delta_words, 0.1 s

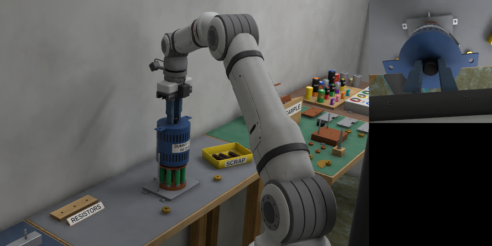R -10 569 1469, 0 100 0, 62 0 79, 23. Camera 1603, 1 37 93, 100 -4 0

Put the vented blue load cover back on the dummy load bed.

R right 1 down 18 away 1 close 23
